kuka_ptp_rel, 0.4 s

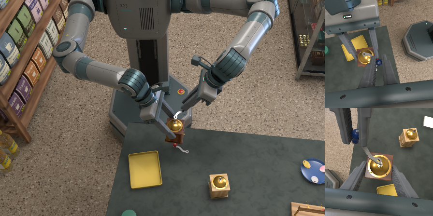R joints 95 0 -77 60 99 -76 -23, 709 188 182, 6 50 -87, 99 -12 0, 65. L joints -56 140 61 74 144 -81 -71, 666 231 264, -7 -49 -87, -99 14 0, 15. Torso joints 589. Camera 1393 226 1201, -60 -6 -80, -6 100 -3

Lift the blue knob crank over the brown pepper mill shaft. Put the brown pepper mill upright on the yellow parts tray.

R: GRIP(54.5)
L: PTP_REL {A1 0.15, A2 0.20, A3 -0.08, A4 0.48, A5 -0.31, A6 0.53, A7 0.34}
L: GRIP(0.0)
